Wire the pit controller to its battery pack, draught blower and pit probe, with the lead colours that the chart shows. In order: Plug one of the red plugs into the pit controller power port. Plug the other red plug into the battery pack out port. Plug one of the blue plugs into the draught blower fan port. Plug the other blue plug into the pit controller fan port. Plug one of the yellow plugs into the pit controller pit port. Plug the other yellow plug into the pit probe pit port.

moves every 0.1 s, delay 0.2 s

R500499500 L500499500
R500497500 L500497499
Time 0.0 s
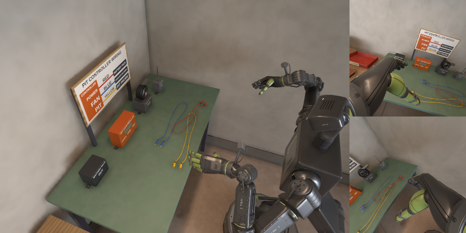C545 R624700508423562486500522598096t515488623i521606624m504606625r487607622l472604602e716706524 L535707395480558579598517513096t515512623i521394624m504394625r487393622l472396602e572744314

R500490499e500491500 L500490499e500491500
R500482499e500482500 L500482499e500482500
R500475500e502475498 L500475500e499477501
R500474500e503473498 L500474500e498476502
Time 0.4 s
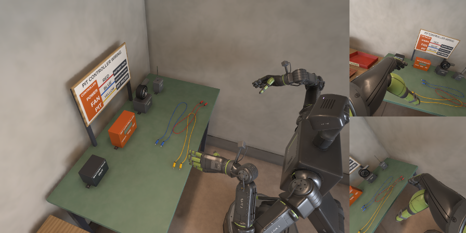C545 R624697508423562485500522597096t515488623i521606624m504606625r487607622l472604602e716704523 L535704395480558579598517513096t515512623i521394624m504394625r487393622l472396602e572742314

R500475499e501476499 L500475500e499477501
R500478499e499480501 L500479500e500479499
R500480499e500482500 L501481500e501481499
R501485499e498487502 L501485499e503484498
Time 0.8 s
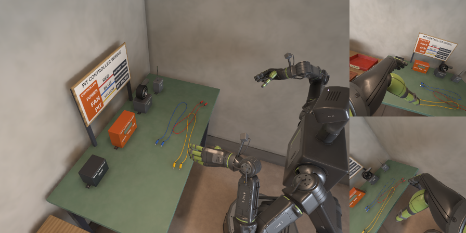C545 R624686508423562486500522598096t515488623i521606624m504606625r487607622l472604602e717692523 L534693395479558579598517513096t515512623i521394624m504394625r487393622l472396602e571732314

R501492499e496496503 L501492499e504491498
Re497500502
hold
hold
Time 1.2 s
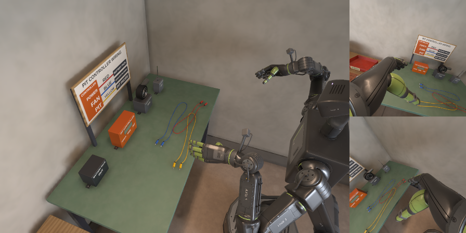C545 R624681508423562486500522598096t515488623i521606624m504606625r487607622l472604602e716687524 L535688395480558579598517512096t515512623i521394624m504394625r487393622l472396602e572725314

hold
hold
Li499500500m500505500r500501500
Li497500500m500529496r500518501l500505503
Li496500500m501553477r501547490l503533506
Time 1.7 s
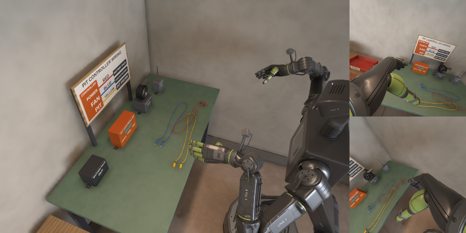C545 R624681508423562486500522598096t515488623i521606624m504606625r487607622l472604602e716687524 L535688395480558579598517513096t515512623i521394624m504394625r487393622l472396602e572725314

Li495500500m502551460r502562461l507560489
Lm502529456r502542450l507556459
Lr501516459l502527455
Lm500501490l501504474
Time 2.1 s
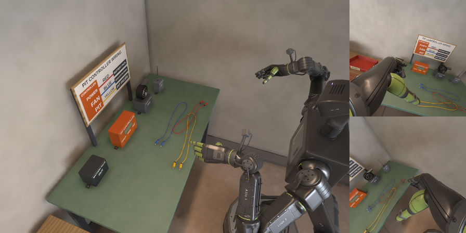C545 R624681508423562486500522598096t515488623i521606624m504606625r487607622l472604602e716687524 L535688395480558579598517513076t515512623i517395624m505447602r488444608l476433607e572725314

Lm500501497
Lr501500498l501500498
hold
Lr500500499l500500498
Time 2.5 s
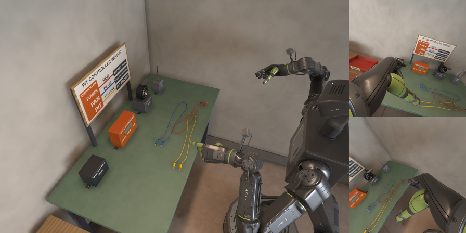C545 R624681508423562486500522598096t515488623i521606624m504606625r487607622l472604602e716687524 L535688395480558579598517513072t515512623i515395624m506456575r490460567l479461563e572725314

Ll500500498
hold
Ll500500498
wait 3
L506507508499501500500t500490501i500516501
L513515517498503500500t500488501i500517498
L520522525496504499500t500487501i500514495
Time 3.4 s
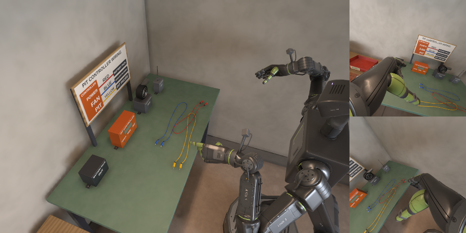C545 R624681508423562486500522598096t515488623i521606624m504606625r487607622l472604602e716687524 L535688395480558579598517513072t515512623i515395624m506457574r490460566l478461559e572725314

L523526530496505499500t500490496i501513483
L525529533496506499500t500489490i501511486
L526531534495506499500t500488483i501510490
L527531534495506499500t501490486i501510498
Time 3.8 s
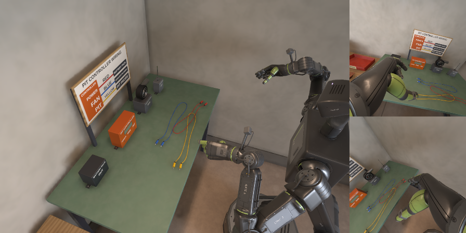C545 R624681508423562486500522598096t515488623i521606624m504606625r487607622l472604602e716687524 L542698405485562577598517506045t515497624i515417617m506457574r490460566l478461559e571729319

L526530534495505499500t501489492i501505500
L526531534495506499500t501490497i501505500
L526531534495506498500t500496499i500503500
L527531534495506498500t500499500i500503500
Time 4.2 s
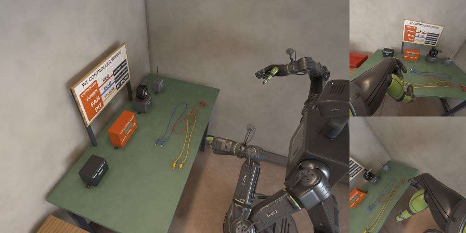C545 R624681508423562486500522598096t515488623i521606624m504606625r487607622l472604602e716687524 L554712421492568573599515497024t516482607i517430608m506457574r490460566l478461559e570736331

L527531534495506499500e504513531
L526531534495506499500t501497500e505512530
L526531534495505499500t500498500e507513530
L526531533495505499500t500496499i501505498m500500499r500500499
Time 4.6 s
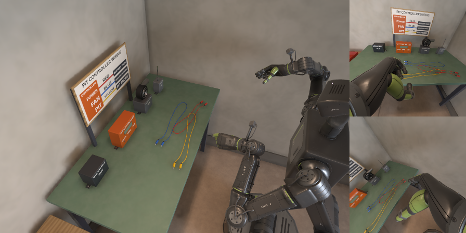C545 R624681508423562486500522597096t515488623i521606624m504606625r487607622l472604602e716687524 L565727436500574568598512487017t517477607i517433608m506457574r490460566l478461559e571743344

L526531533495506499500t500497500i500501500m500499500r501500500
L526531534495506499500t501496499i501503499m500500499r500500499
L526530534496506499500t500499500i499498500m500500501r500500501e512509528
L526531533496506499500e512507527
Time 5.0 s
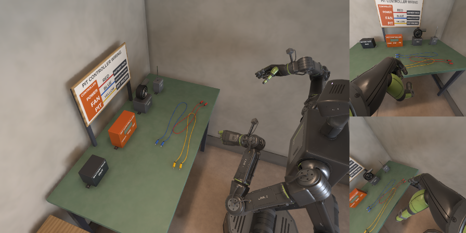C545 R624681508423562485500522597096t515488623i521606624m504606625r487607622l472604602e716687524 L577742451507579561597509478012t517473606i518436607m506457574r490460566l478461559e575748358

L526531533495505499500e514507528
L526530533495505499500e515506529
L524529532496505499500e515504527
L521526528496505499500
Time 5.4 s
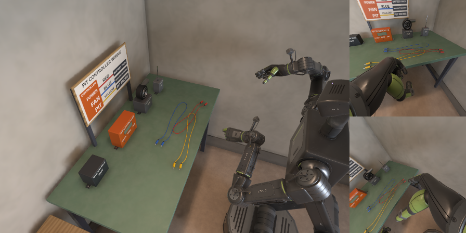C545 R624681508423562485500522597096t515488623i521606624m504606625r487607622l472604602e716686523 L587754465513582555595506470012t517472606i517434607m506457574r490460566l478461559e581752370

L518521523497504499500
L514515517498503499500
L509510511498502499500
L505504505
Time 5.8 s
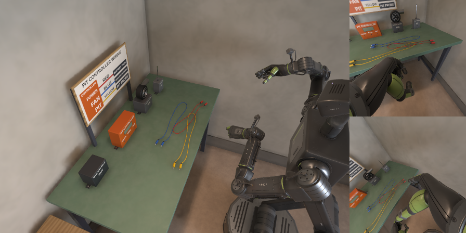C545 R624681508423562485500522597096t515488623i521606624m504606625r487607622l472604602e716686523 L598768480518586548592501462012t517472606i517434607m506457574r490460567l478461559e587754380

hold
hold
hold
hold
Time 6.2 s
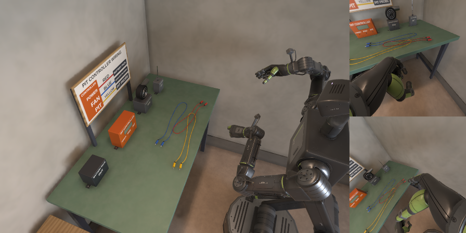C545 R624681508423562485500522597096t515488623i521606624m504606625r487607622l472604602e716686523 L601771483520587546592500460012t517472606i517434607m506457574r490460567l478461559e589754383

hold
hold
L500498498
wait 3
B502500499
B508499497
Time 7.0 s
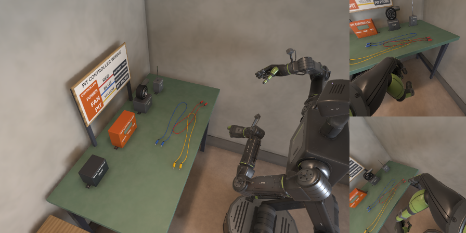C545 R624681508423562485500522597096t515488623i521606624m504606625r487607622l472604602e716686523 L601771483520587546592500460012t517472606i517434607m506457574r490460567l478461559e589754383

R499499499 B516497494
L498500500 B525495490
B533494487
B540492484
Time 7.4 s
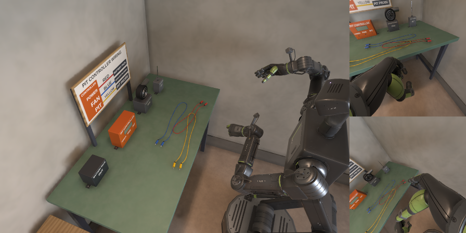C545 R623681511423562487501522598096t515488623i521606624m504606625r487607622l472604602e714686525 L599771486520587546591500459012t517472606i517434607m506457574r490460567l478461559e586754386

B545491482
B551490480
B555489478
B558488476
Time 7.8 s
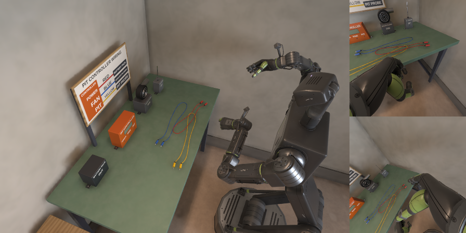C545 R613681525422562490506522597096t515488623i521606624m504606625r487607622l472604602e706686533 L588771501523587544589500455012t517472606i517434607m506457574r490460567l478461559e572754400

B559488476
B560488476
B559489476
B557489477
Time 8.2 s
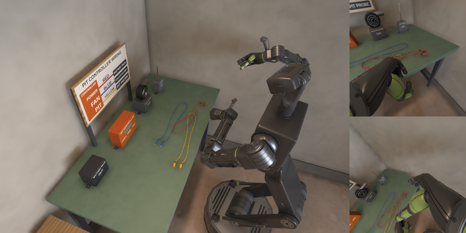C545 R601681545422562496513522597096t515488623i521606624m504606625r487607622l472604602e696686546 L574771523526587542586500448012t517472606i517434607m506457574r490460567l478461559e552754422

B554489478
B551490480
B546492482
B539493484
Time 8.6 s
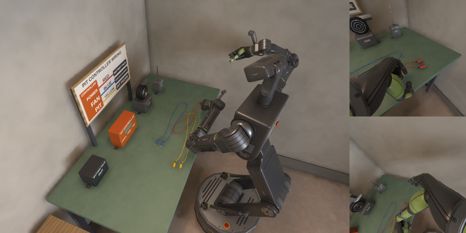C545 R591681565422562502520522595096t515488623i521606624m504606625r487607622l472604602e686686559 L563771544529587541582500442012t517472606i517434607m506457574r490460567l478461559e533754446

B532494487
B523495491
B515497494
B507498497
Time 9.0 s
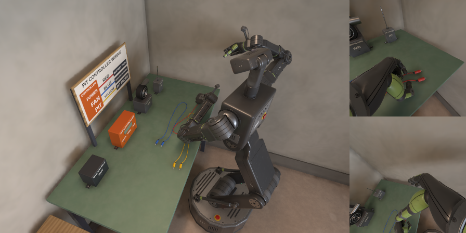C545 R585681578422562505524522594096t515488623i521606624m504606625r487607622l472604602e679686569 L556771559531587539579499439012t517472606i517434607m506457574r490460567l478461559e521754464

hold
hold
hold
hold
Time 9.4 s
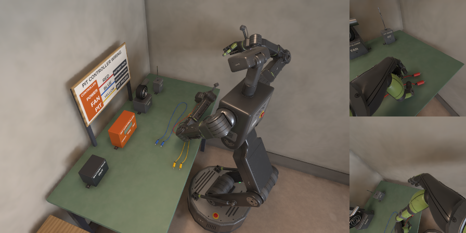C545 R585681580422562506525522594096t515488623i521606624m504606625r487607622l472604602e678686571 L556771561531587539578500438012t517472606i517434607m506457574r490460567l478461559e519754468

L504510504500501500500e497494505
R499499499 L509520508e494489509
L511525510500501500500e495487512
L512526510e498489513
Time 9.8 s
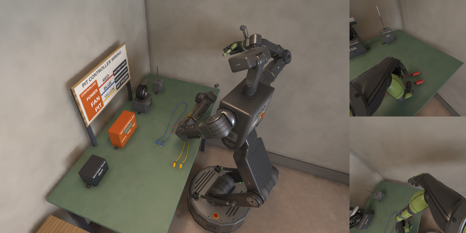C545 R585681580422562506525522594096t515488623i521606624m504606625r487607622l472604602e678686571 L557773562531587539578500438012t517472606i517434607m506457574r490460567l478461559e518753469

L510523508501501500500e503495510
L507519506
L506515504500501500500
L504512503
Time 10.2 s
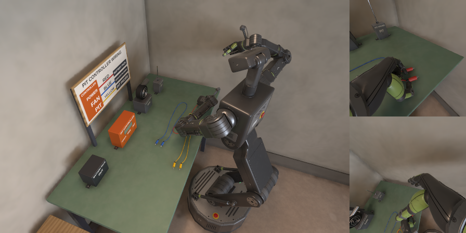C545 R585681580422562506525522594096t515488623i521606624m504606625r487607622l472604602e678686571 L562785567532587539577500437012t517472606i517434607m506457574r490460567l478461559e517749473

L502509503
L502508502
L502505500
hold
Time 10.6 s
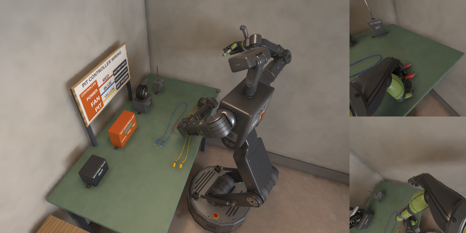C545 R585681580422562506525522594096t515488623i521606624m504606625r487607622l472604602e678686571 L563791569532587538577500436012t517472606i517434607m506457574r490460567l478461559e520751474

Lt500501501i500500501r500500499
hold
Lt500502501l501499500
hold
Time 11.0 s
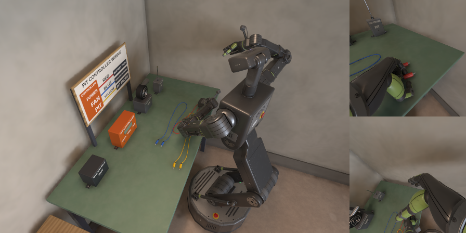C545 R585681580422562506525522594096t515488623i521606624m504606625r487607622l472604602e678686571 L564792569532587538577500436012t517472606i517434608m506457574r490460566l478461559e521751474

hold
Lt500496501i500505500
hold
Li501506499
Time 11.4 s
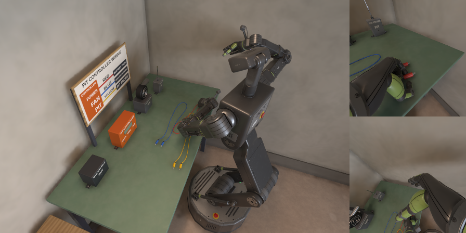C545 R585681580422562506525522594096t515488623i521606624m504606625r487607622l472604602e678686571 L564792569532587538577500436012t517472606i517434608m506457574r490460566l479460559e521751474

Lt500497500i501506500
Li501505500
Lt499498500i500505500
Lt499501500i500501499
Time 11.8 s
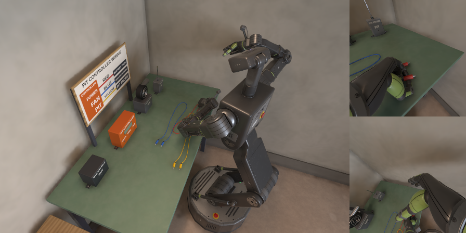C545 R585681580422562506525522594096t515488623i521606624m504606625r487607622l472604602e678686571 L564792569532587538577500436004t518468607i518441608m506457574r490460566l479460559e521751474

Lt500498499i501504498m500500499r500500499l500500499
Lt500496498i501506497m500500497r500500497l500500497
hold
Lt500496498m500500497r500500497l500500498
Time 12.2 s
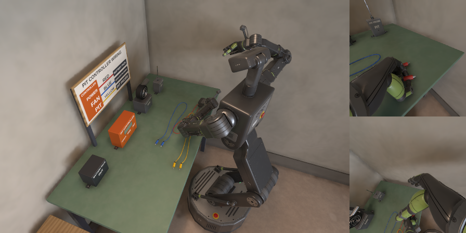C545 R585681580422562506525522594096t515488623i521606624m504606625r487607622l472604602e678686571 L564792569532587538577500436003t518467606i519443608m506457574r490460565l479460559e521751474

Lt500496498i501505498m500500497r500500497l501500498
Lm500500497l501499498
Li501506498m500500497r500500497l500499498
hold
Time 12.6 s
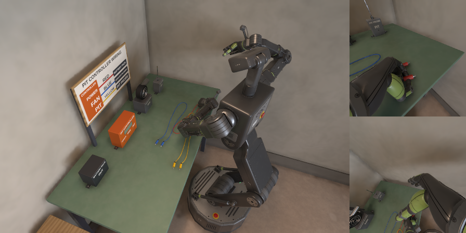C545 R585681580422562506525522594096t515488623i521606624m504606625r487607622l472604602e678686571 L564792569532587538577500436001t519466606i519443608m506457569r490460561l479460555e521751474

Lt499496498m500500497r500499497l500500498
hold
Lt499495498m500500497l500499498
Lm500499498r499499498
hold
L499499499
L499497499m500499499r500498499l500500499
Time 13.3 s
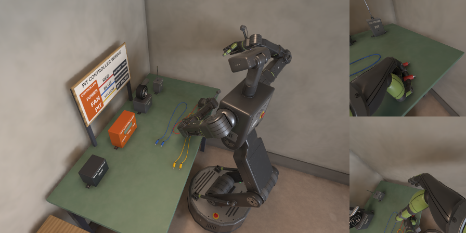C545 R585681580422562506525522594096t515488623i521606624m504606625r487607622l472604602e678686571 L564792569532587538577500436002t518466606i518444608m507456564r490459557l478458552e521751474

L499494499
L500490499t500496498r500499500
L500486498t500497499i501504498m500501502r500501502l501501502
L500482498m500501503r500501503l501501503e496493505
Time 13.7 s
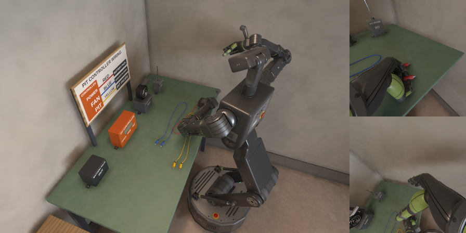C545 R585681580422562506525522594096t515488623i521606624m504606625r487607622l472604602e678686571 L563791569532587538577500436002t518466607i518443609m506455563r490457556l478458551e521751474

L500481499m500501504r500501503e496492506
L500482499e495490507
L501487499e495490506
L500493499
